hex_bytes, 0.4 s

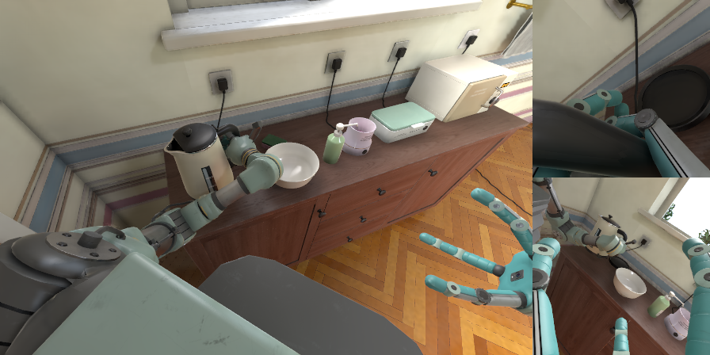R 287 323 149, -79 0 61, 61 -1 79, 142, tips 0 -82 147, 71 41 147, -71 41 147. L -132 453 570, -55 19 82, 83 21 51, 15, tips 0 -28 105, 8 -3 147, -9 -5 147. Camera 622, 0 75 66, 100 0 0

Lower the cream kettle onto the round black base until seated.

801800805800800800000800800800800800800800800800A7A9C85E55C18647ABDFA800800800800800800800800800
